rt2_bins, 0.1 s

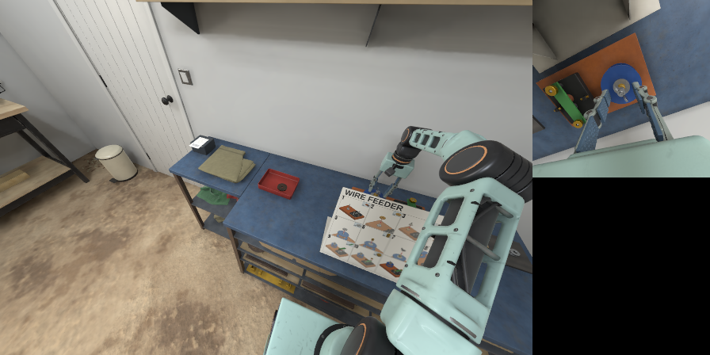R 675 -115 929, 1 0 -100, 19 98 0, 50. Base. Camera -5 165 1544, 65 26 -71, 37 -93 0

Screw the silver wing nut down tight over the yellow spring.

0 128 128 128 128 128 128 237 128 128 128
